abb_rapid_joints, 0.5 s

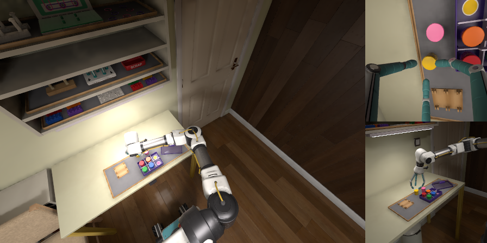R joints 78 24 -93 95 64 -75 -70, 654 -4 83, 25 8 -97, -80 58 -16, 43, tips 0 -28 200, 24 14 200, -24 14 199. Torso joints 415. Camera 50 -46 1112, 51 -32 -80, -54 -84 0
MoveAbsJ [77.7,24.2,-92.8,95.1,64.5,-74.7,-70.3], vmax, fine, tool0;
g_MoveTo 43.4;
Set_thumb [0.0,-28.2,199.8];
Set_index [24.4,14.1,199.5];
Set_middle [-24.3,14.0,199.3];
Set_torso [415.0];

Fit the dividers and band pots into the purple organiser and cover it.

MoveAbsJ [75.1,23.5,-94.0,93.0,62.1,-72.3,-70.5], vmax, fine, tool0;
g_MoveTo 37.4;
Set_thumb [0.0,-23.7,199.8];
Set_index [21.4,12.1,199.5];
Set_middle [-21.3,12.5,199.2];
